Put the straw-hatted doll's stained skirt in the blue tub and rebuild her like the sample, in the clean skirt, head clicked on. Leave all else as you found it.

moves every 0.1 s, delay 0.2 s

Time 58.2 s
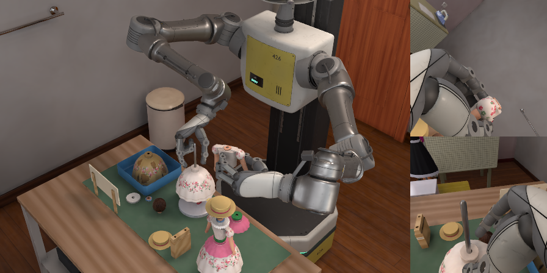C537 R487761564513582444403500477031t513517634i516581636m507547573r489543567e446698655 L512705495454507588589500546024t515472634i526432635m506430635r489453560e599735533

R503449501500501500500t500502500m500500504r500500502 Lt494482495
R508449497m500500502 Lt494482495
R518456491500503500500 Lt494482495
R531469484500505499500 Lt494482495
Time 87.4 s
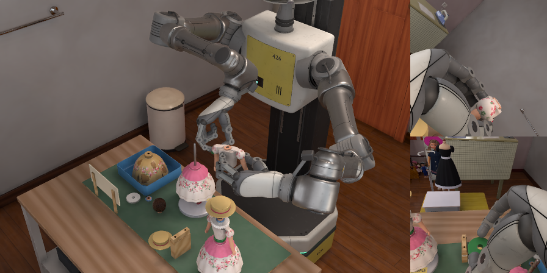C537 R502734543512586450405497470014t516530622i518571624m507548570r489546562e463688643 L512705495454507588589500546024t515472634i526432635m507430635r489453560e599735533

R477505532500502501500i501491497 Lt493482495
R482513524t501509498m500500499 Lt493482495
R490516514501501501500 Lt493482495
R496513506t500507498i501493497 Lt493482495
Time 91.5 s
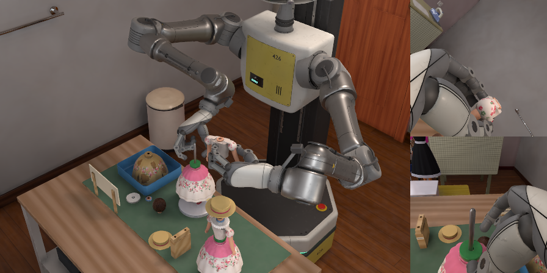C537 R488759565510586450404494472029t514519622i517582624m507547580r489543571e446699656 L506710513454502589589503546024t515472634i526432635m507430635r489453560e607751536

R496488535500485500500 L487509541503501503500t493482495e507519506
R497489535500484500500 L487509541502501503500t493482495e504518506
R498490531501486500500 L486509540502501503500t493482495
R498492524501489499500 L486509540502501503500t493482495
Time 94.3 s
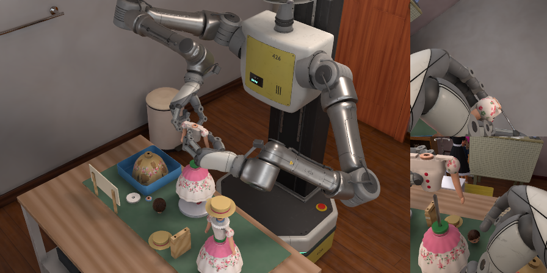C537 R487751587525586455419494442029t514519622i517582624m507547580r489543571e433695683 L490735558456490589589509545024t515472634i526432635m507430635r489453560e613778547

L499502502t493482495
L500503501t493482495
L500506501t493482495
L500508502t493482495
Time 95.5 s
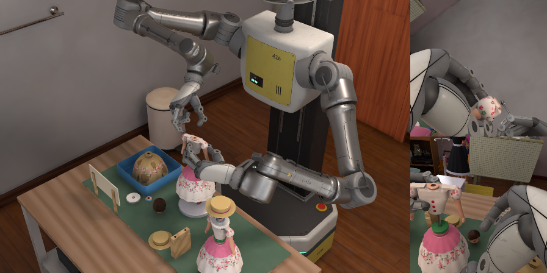C537 R487751587525586455419494442029t514519622i517582624m507547580r489543571e433695683 L490749558456489589589509545024t515472634i526432635m507430635r489453560e613787552

L500509502t493482495
L500509502t493482495
L500509502t493482495
L500508501t493482495
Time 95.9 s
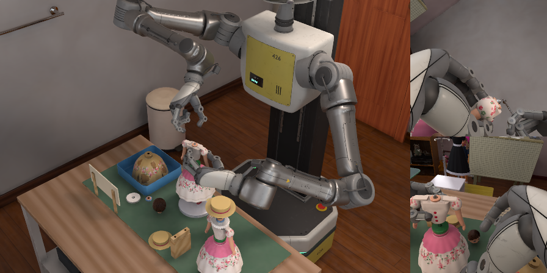C537 R487751587525586455419494442029t514519622i517582624m507547580r489543571e433695683 L490753558456489589589509545024t515472634i526432635m507430635r489453560e613789555

L500507501t493482495
L500506502t493482495
Lt493482495
Lt493482495
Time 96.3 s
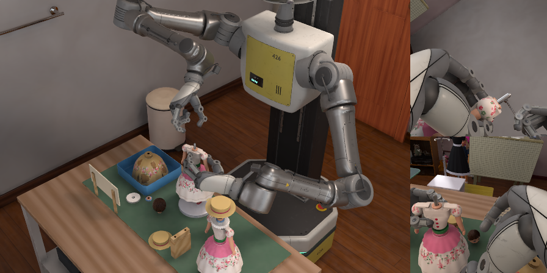C537 R487751587525586455419494442029t514519622i517582624m507547580r489543571e433695683 L490757558456489589589509545024t515472634i526432635m507430635r489453560e613791556

Lt493482495
Lt493482495
Lt495487496i499503499m500509496
R499498501500502498500 Lt498495499i500501500m500503499
R497496500499504495500 L500498502t500501500i500499500m500499500
R494495499498507492500
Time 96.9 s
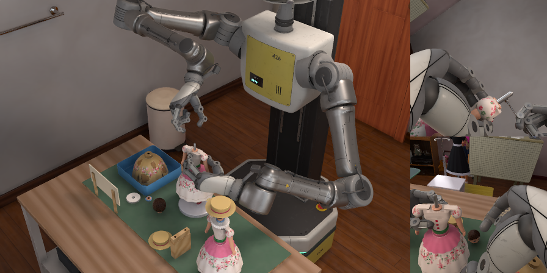C537 R486751587526586455418495443029t514519622i517582624m507547580r489543571e433695683 L490757558456489589589509545025t515472634i526432635m507430635r489453560e613792556

R491494498498510490500 L500498502t500501500i500499500
R490493497498512488500 Li500498500m500499500
R490492497498512488500 Lt500503500i500496500m500497500
R489492497498513488500 Lt499507500i500490500m500491500r500501503
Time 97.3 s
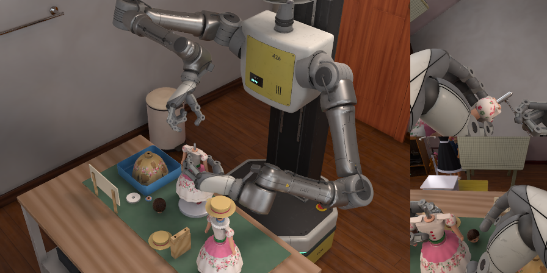C537 R483748585532579448410508457029t514519622i517582624m507547580r489543571e432697685 L490757558456490589589509545029t515474634i526430635m507428635r489453560e613791556

R489493497497513488500 L501499501t498510500i500488501m500489500r500503507
R490494497497513487500 L504499498t498510500i500487501m500488500r500503507
R490494496498513487500 L508499495t499508500i500491500m500492500r500502507
R490494496498512488500 L513499492t499503500
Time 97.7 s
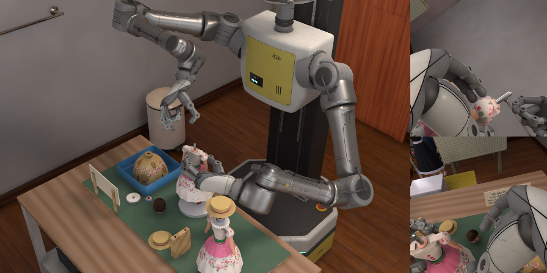C537 R479745583535572440407523473029t514519622i517582624m507547580r489543571e430700686 L491757558456490589589509545050t513483634i526417636m507417636r489456566e614791556

R490495496498512488500 L518499488r500500503e510497500
R490496496498513488500 L521499486i500499500e512496500
R491497495498513488500 L524497484e513496499
R491497495498513488500 L525490483498500497500
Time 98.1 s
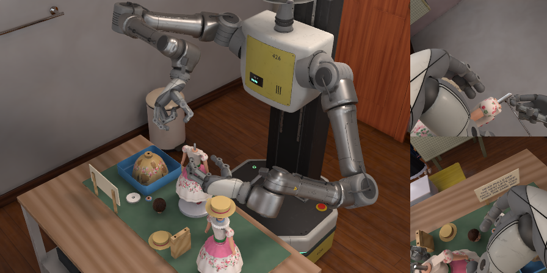C537 R474743580535563431409540490029t514519622i517582624m507547580r489543571e430702687 L498757553456490589589509545058t513486634i526413635m507412636r489456571e619790556

R490497495498513488500 L525482483496499494500
R490496496498513488500 L520476488494499492500
R491497496498513488500 L514475493493499491500
R490499496499514489500 L509479496494499492500
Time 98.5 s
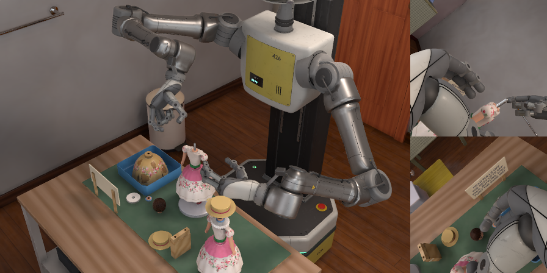C537 R469742577531554422419558508029t514519622i517582624m507547580r489543571e429705686 L508750545454500589589504546058t513486634i526412635m507412636r489456571e628781552

R490500496499514489500 L505487498497499495500
R490499497498513488500 L502494499498500498500
R490499497498513488500
R490500497499514489500
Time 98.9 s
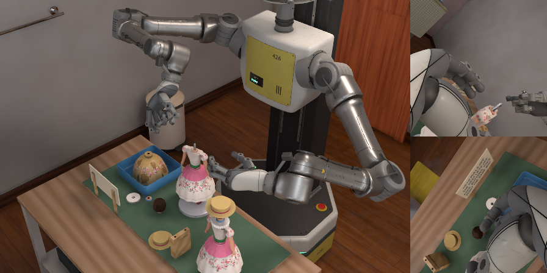C537 R465741575524548416432570520029t514519622i517582624m507547580r489543571e429707685 L510746543453507588588500547058t513486634i526412635m507412636r489456571e632772548

R490500497499514489500
R491500497499513489500e500504497
R492500497499512490500e500504497
R494499498499509492500e500503498
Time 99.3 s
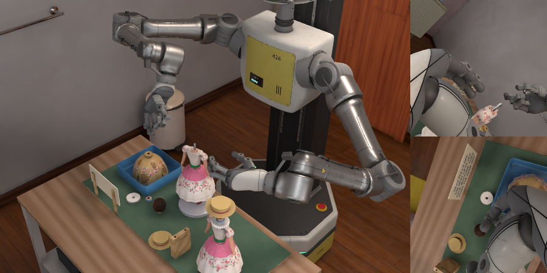C537 R460742573514544411451581532029t514519622i517582624m507547580r489543571e429709683 L510746543454507588589500546058t513486634i526412635m507412636r489456571e632772548

R496499499499506495500
hold
hold
R500499502500500500500
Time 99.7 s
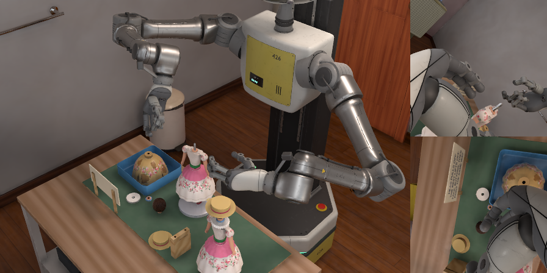C537 R458742572509542410461585535029t514519622i517582624m507547580r489543571e429710682 L510746543454507588589500546058t513486634i526412635m507412636r489456571e631772548

hold
R499499501t499498502i499502502
R498500501500502498500
R498501500500504496500
R495502500500508494500i500501500
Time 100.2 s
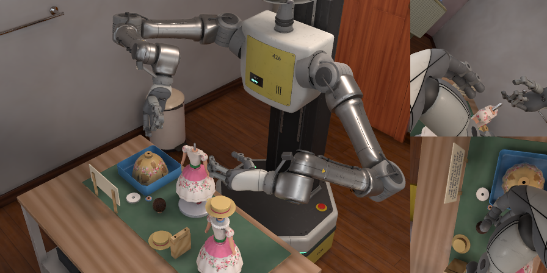C537 R457742571508542409463586536032t514517624i516584626m507547580r489543571e429710682 L510746543454507588589500546058t513486634i526412635m507412636r489456571e631772548

R492503499499512491500
R491503498499514489500
R491504498500514489500
R491504498500514488500
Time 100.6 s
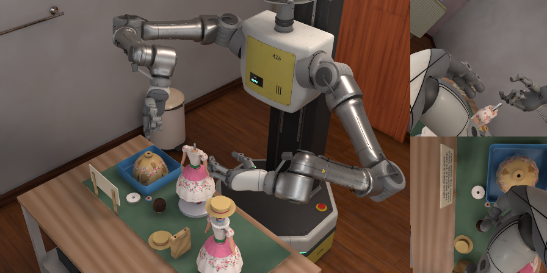C537 R454743570499541409480589540033t514517624i516585625m507547580r489543571e429712681 L510746543454507588589500546058t513486634i526412635m507412636r489456571e631772548

R491504498500515488500
R491504499500515489500
R491504499500514489500
R492504499500514489500
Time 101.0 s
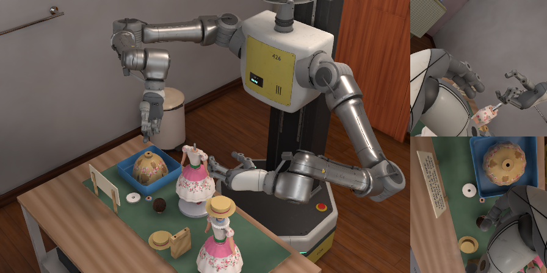C537 R449746569484543411508590542033t514517624i516585625m507547580r489543571e430715679 L510746543454507588589500546058t513486634i526412635m507412636r489456571e632772548

R493505499500515489500
R493506499500515489500
R493506499501515489500
R493506500501515488500
